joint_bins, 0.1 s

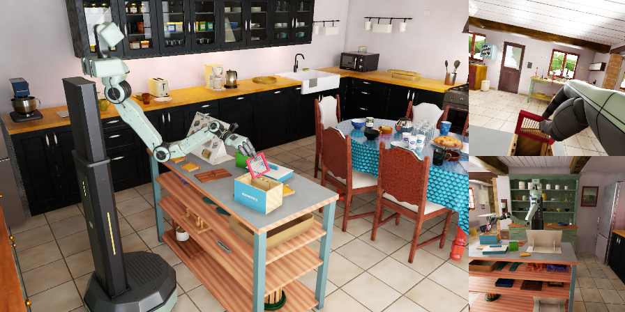R joints 44 26 96 -40 -65 64, 524 -587 271, 36 -51 -78, -27 -86 44, 0, tips 20 46 148, 22 68 150, 8 54 76, -14 52 67. Torso joints 732. Base. Camera -694 -1856 1007, 60 70 -39, 76 -65 -1

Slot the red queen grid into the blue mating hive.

129 126 122 122 142 128 1 128 128 128 128 128 128 128 128 128 128 128 128 128 128 128 128
